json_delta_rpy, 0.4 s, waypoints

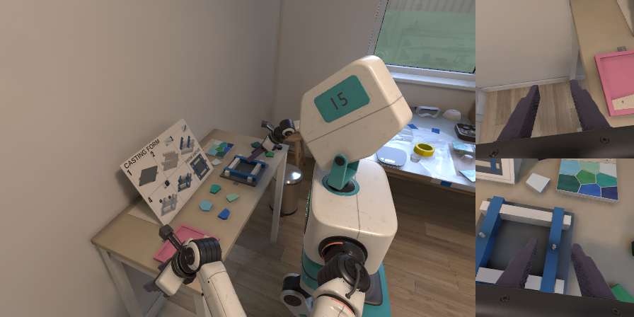R 443 -470 60, 63 -8 -77, -12 -99 0, 56. L 514 315 158, 64 -9 -77, -14 -99 0, 50. Base. Camera 178 659 844, 24 -79 -57, -96 -29 0

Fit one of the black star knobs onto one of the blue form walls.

{"right": {"position": {"x": -18.5, "y": -33.2, "z": 28.9}, "rotation": {"roll": 0.6, "pitch": 7.6, "yaw": 25.2}}, "left": {"position": {"x": 0.0, "y": -0.1, "z": 0.0}, "rotation": {"roll": 0.1, "pitch": -0.1, "yaw": 0.0}}}
